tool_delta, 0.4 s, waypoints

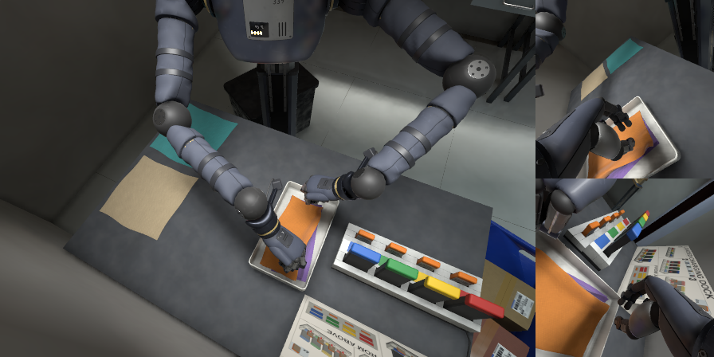R 5 773 176, -12 97 -23, 89 0 -45, 18, tips 15 30 124, 24 64 125, 6 63 125, -10 40 66, -21 39 60. L 102 775 355, 0 100 -1, 89 0 -46, 18, tips 15 -30 124, 24 -64 125, 6 -63 125, -10 -40 66, -21 -39 59. Base. Camera 891, -5 88 48, 100 6 0

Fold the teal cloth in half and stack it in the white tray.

R497459463500500500500t500499500i500500500m500500500r500500499l500500500 L507467461500500500501t500501500i500500500m500500500r500500500l500500500 B500500500
